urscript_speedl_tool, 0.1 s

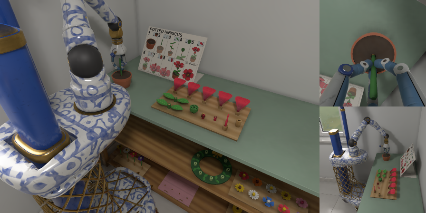R -228 551 1089, 1 100 -1, -77 2 64, 6, tips 0 -9 147, 10 6 146, -10 6 146. Camera 669, 0 61 79, 100 0 0

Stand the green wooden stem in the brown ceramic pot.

speedl(in_tool([0.000, 0.000, 0.000, 0.00, 0.00, 0.00]), a=5)
rq_move(255)
set_thumb([0.000, -0.019, 0.016])
set_index([0.022, 0.007, 0.012])
set_middle([-0.023, 0.017, 0.012])
